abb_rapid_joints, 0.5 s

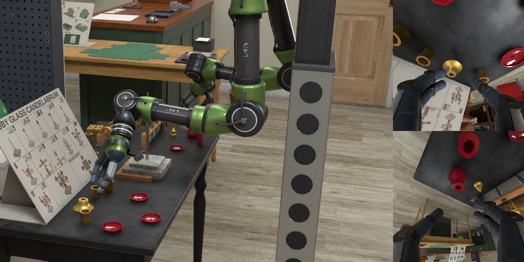R joints 6 -27 123 -49 -99 -45, 320 -373 861, 38 -37 -85, 71 71 1, 54, tips 0 -36 145, 12 34 146, -12 34 146. L joints -2 -12 106 -46 -97 -53, 433 317 820, 38 22 -90, -50 87 0, 43, tips 0 31 146, 12 -30 147, -12 -30 147. Torso joints 667. Base. Camera -137 1735 1491, 19 -93 -32, -98 -22 3
T_ROB_R: MoveAbsJ [5.6,-27.2,122.5,-49.3,-98.8,-45.2], vmax, fine, tool0;
T_ROB_R: g_MoveTo 53.7;
T_ROB_R: Set_thumb [0.0,-36.3,145.4];
T_ROB_R: Set_index [11.5,34.5,146.4];
T_ROB_R: Set_middle [-11.5,34.5,146.4];
T_ROB_L: MoveAbsJ [-2.4,-11.7,105.9,-46.4,-96.6,-52.7], vmax, fine, tool0;
T_ROB_L: g_MoveTo 43.4;
T_ROB_L: Set_thumb [0.0,30.7,145.6];
T_ROB_L: Set_index [11.5,-29.7,146.6];
T_ROB_L: Set_middle [-11.5,-29.7,146.6];
Set_torso [666.6];
Set_base [0.0,0.0,0.0];

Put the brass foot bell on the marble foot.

T_ROB_R: MoveAbsJ [5.6,-27.3,122.5,-49.3,-98.7,-45.2], vmax, fine, tool0;
T_ROB_R: g_MoveTo 53.5;
T_ROB_R: Set_thumb [0.0,-35.8,145.9];
T_ROB_R: Set_index [11.5,34.8,146.4];
T_ROB_R: Set_middle [-11.5,34.8,146.4];
T_ROB_L: MoveAbsJ [-0.4,-4.0,94.4,-46.2,-92.6,-51.3], vmax, fine, tool0;
T_ROB_L: g_MoveTo 29.2;
T_ROB_L: Set_thumb [0.0,19.6,143.5];
T_ROB_L: Set_index [11.5,-21.9,144.9];
T_ROB_L: Set_middle [-11.5,-21.9,144.9];
